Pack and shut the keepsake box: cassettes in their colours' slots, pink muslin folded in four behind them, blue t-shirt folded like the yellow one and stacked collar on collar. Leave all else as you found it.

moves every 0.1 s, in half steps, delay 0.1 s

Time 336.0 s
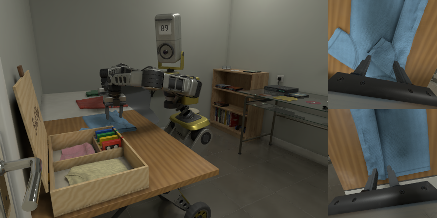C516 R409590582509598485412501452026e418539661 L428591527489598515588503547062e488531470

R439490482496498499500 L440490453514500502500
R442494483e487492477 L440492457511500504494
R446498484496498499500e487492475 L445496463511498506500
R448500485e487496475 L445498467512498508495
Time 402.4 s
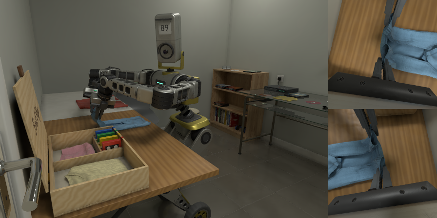C516 R402585532500589455414477454005e406543628 L415585509463590524586523545006e498548461

B484500500
R502498501499500502500 B470500500
B458500500
B449500499
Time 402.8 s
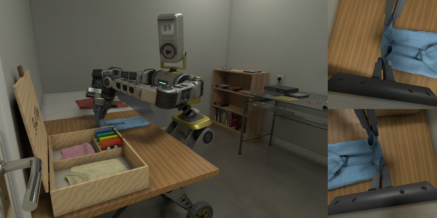C516 R413585538500589455414477454005e416543634 L425586515463590525586523545006e508548467

L500498500 B443500499
B440500500
B441500500
B447500500
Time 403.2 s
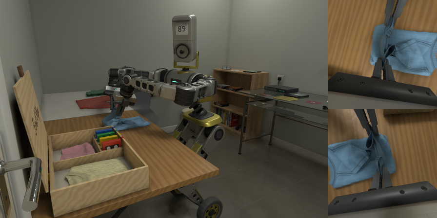C516 R435584551499589455414476454005e438543648 L448585529463590524586523545006e530548480

B455500499
R498502499 B466500499
B479500500
hold
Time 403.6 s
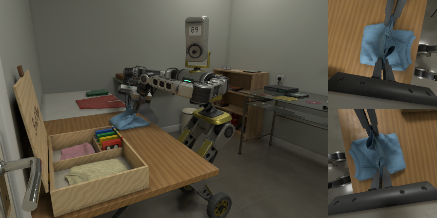C516 R449584560499589455414476454005e452543656 L462585537463590524586524545006e544548488

hold
hold
hold
hold
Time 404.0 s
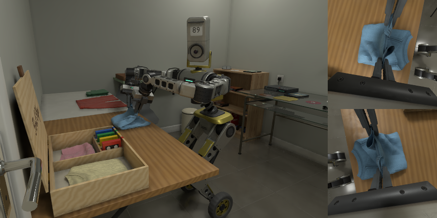C516 R448585559500589455414477454005e452543656 L461585537463590525586523545006e543548488

hold
R502500501499500502500 L502500501499500502500
R502502501499500504500 L502502501499500504500
R503504503496500505500 L504504501498500506500
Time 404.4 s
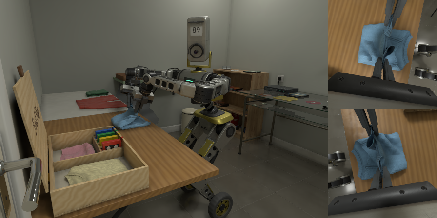C516 R449585559498589455415475454005e452543656 L461585537462589524586525545006e544548488

R503506503495500509500 L506504502495500509500
R505506504494500511500 L506506502494500511500
R508506502494500513500 L506508502494500513500
R507508504494500513500 L506508502494500513500
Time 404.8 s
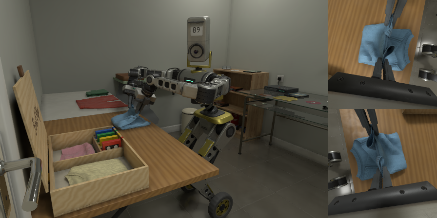C516 R450586560491587451417467455005e452544659 L463587537455587521584533544006e547549486

R507510504492500512500 L508508502494500513500
R507510504492500512500 L508508502494500513500
R507510504494500513500 L507508504493500515500
R507510504494500513500 L507510504493500515500
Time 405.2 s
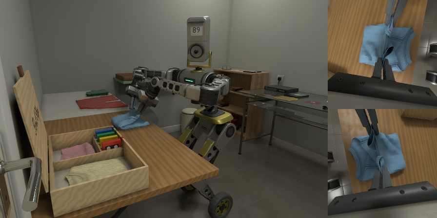C516 R452588561483583446421456458005e453545662 L464588538446582516580544542006e550550484

R508508502492500512500 L508510502494500513500
R507508504492500512500 L508510502494500513500
R507510504493500515500 L507510504494500513500
R507512504493500515500 L507510504492500512500
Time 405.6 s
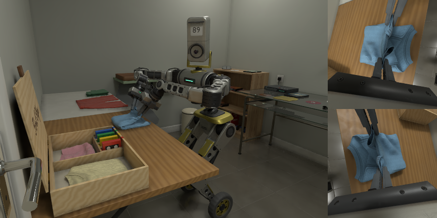C516 R453591562474577441426445461005e453547665 L466591539437577512574555539006e553553483

R506512502494500513500 L508510502491500514500
R506512502494500513500 L508512502493500515500
R508512502494500513500 L508514502494500513500
R507512504494500513500 L507514504494500513500
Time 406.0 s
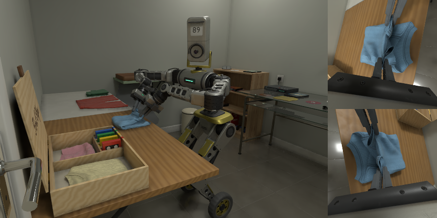C516 R455593562468571438431437463005e454550666 L467593539430571508569563536006e555556482

R507514504494500513500 L505514504494500513500
R505512504494500511500e502512507 L506512502494500511500
R503510503495500509500e502506501 L504510501495500509500
R504508501496500507500 L503510503496500507500e499506502
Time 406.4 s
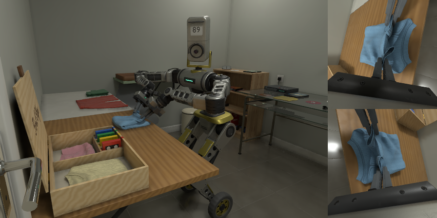C516 R456596563462565434438430466005e454553667 L469597540424565505563571533006e557560482

R502506501496500505500
L502500501499500502500
hold
hold
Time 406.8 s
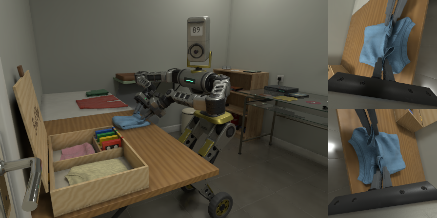C516 R456596563461564434439428467005e454554668 L469597540423564505562572533006e557560482

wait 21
R497498497500500500510 L496498499499500502510
R495496496500500500517 L494496498499500502516
R495492496 L494494498500500500500
R494492498500500500527 L495492496500500500510
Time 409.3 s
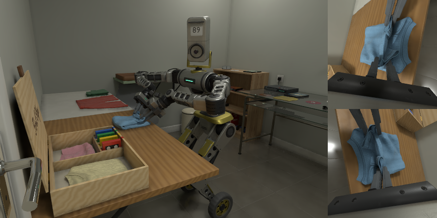C516 R456595563461564434439428467005e454553667 L468596540423564504561572532022e557559482

R494494498 L495494496
R494496498 L495494496
R496496499
hold
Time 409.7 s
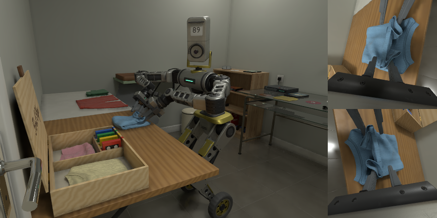C516 R454595562461564434438429467032e454553667 L467595539423564504561572532032e557559482

hold
hold
R503496503501500498500 L506496500501500498500
R508492509501500496505 L512492502502500494505
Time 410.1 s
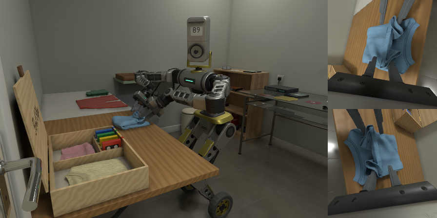C516 R455594563462565434438429467033e454552668 L468594539424564505562571533032e557558482

R512486514504500495500 L518486502502500492500
R515484520505500491503 L523482499505500491508
R515482520506500489500 L524482497506500489500
R511482516506502489500 L520482498506500489500
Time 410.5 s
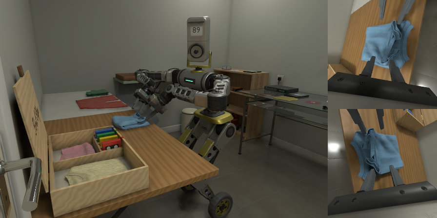C516 R458590566465569436434434465040e455549670 L472591539428569507566566535040e559555481

R506482513506500489500 L513482498506500489500
R505484510506500489503 L511484497506500489503
R503486509506500489500 L509484497506500489500
R503486509508500490500 L509484497506500489500
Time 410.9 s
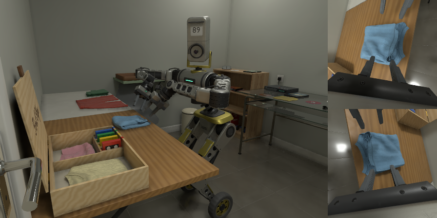C516 R459587569471574439429441462043e455546672 L475587539434574510571559538043e560551480

R501484509506500489500 L509486499506500489500
R504486508506500489500 L507488498506500489503
R503490505506500489500 L505488497506500489500
R501490503505500491503 L504490499506500489500
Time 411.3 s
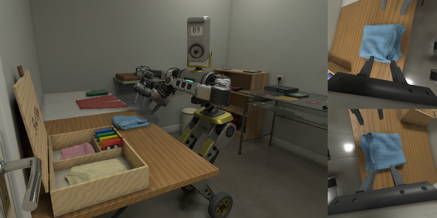C516 R460584571477579443424449460043e456544672 L477584538440579513576551540046e561548480

R501492503504500493500 L504492501504500493500
R502496501504500495500 L502494501502500494500
R502498501
hold
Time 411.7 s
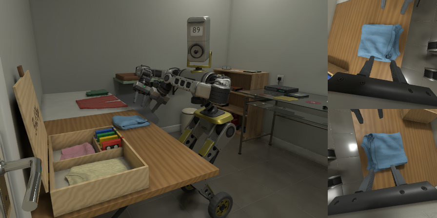C516 R460583571481581445422453458046e456543672 L477583538444581515578547541046e560547480

hold
hold
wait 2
R490500492501500496500 L489502494503500497500
R478502484503500490503 L476502490504500493504
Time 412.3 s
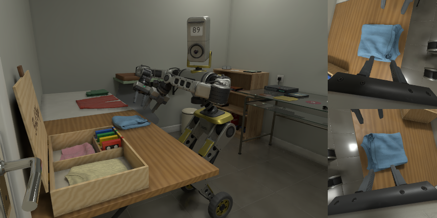C516 R459583571481582445421454458046e455543671 L476583538444582516579546541046e559547481

R466504476506500487500 L463502486506498487500
R457504469509498484505e490492461 L451502482509498484500
R452504465510498482500 L446504478511500480500
R450506465511500480500 L446506478511500480505
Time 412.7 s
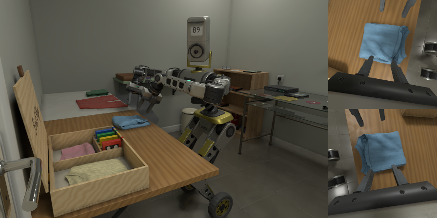C516 R450583564492586450417466455052e453542663 L466584534455587521583533544050e551547484

R452508467511500480500 L447506481511498480500
R456508469511500480504 L449508481511498480500
R457508471513500481500 L451508482509498480500
R459510472513500481500 L456510481509498480503
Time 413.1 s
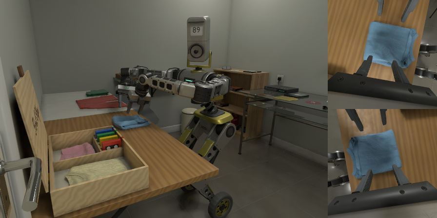C516 R439586556508591460413487452056e452543650 L454586529471591528587513547058e539547491

R461518472511500480500 L457516484511500480500
R464524476511500480503 L461524485511500480500
R467530479511502480500 L465530486511498480500
R471530480510502482500 L468530488510498482500
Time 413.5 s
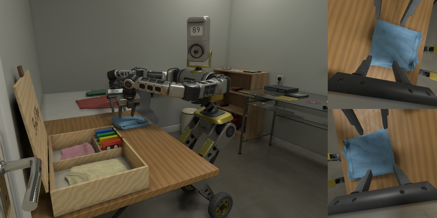C516 R432590552521592467412502452059e452546635 L446590527483592536588498548058e527549501

R478528484509500486500 L475526492507500485500
R486518491505500491500 L485518493505500491503
R493508496 L493508496
hold
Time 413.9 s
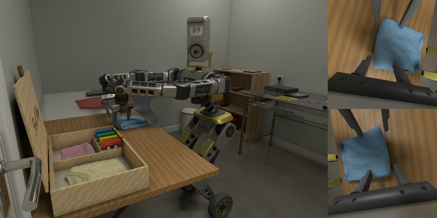C516 R429594549528591470413511452059e455548624 L443594526490591540587489547061e520549511

R498502499500500500500
hold
R500500500
L500500500
hold
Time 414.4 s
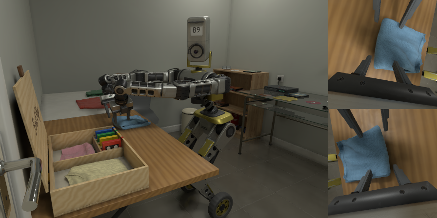C516 R429595549528591470413511452059e455548624 L443594526490591540587489547061e520549510

L500502500501500498500
hold
L500500500
hold
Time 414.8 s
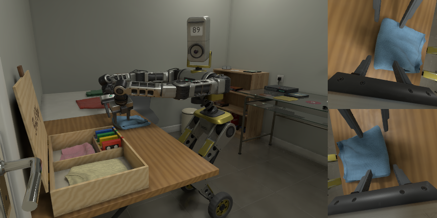C516 R429595549528591470413511452059e455548624 L443595525491591540587488547061e519549511

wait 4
R500504500 L498504499
R500510500 L498508499
R502514501 L500514500
R503516499 L500516500
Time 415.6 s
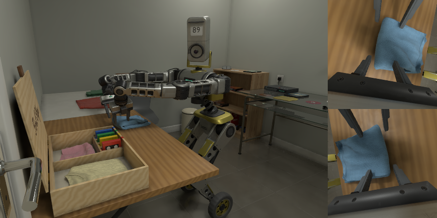C516 R429596549528591470413511452059e455549624 L443596525491591540587488547061e519550511

R501518498 L500518500
R501518498 L499518502
R503518499500502500500 L499518502
R503518499 L500516500497500501500
